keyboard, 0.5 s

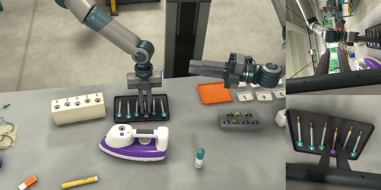R -12 1037 818, 2 97 -26, 100 0 7, 16. L 156 805 822, -98 0 18, 0 100 0, 22. Camera 1916, -2 76 65, 100 2 0

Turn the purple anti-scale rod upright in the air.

R> a1 x16
